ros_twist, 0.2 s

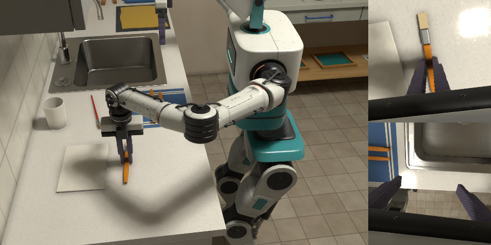R 388 -332 193, 0 0 -100, 0 -100 0, 128. L 512 251 17, 0 0 -100, -100 -4 0, 14. Base. Camera 354 1242 923, -3 -79 -61, -100 4 0

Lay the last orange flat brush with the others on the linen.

right_twist: {linear: {x: 0.000, y: 0.000, z: 0.000}, angular: {x: 0.00, y: 0.00, z: 0.00}}
right_gripper: {position: 0.128}
left_twist: {linear: {x: -0.017, y: -0.051, z: 0.144}, angular: {x: 0.00, y: 0.00, z: 0.00}}
left_gripper: {position: 0.000}
cmd_vel: {linear: {x: 0.000, y: 0.000}, angular: {z: 0.00}}
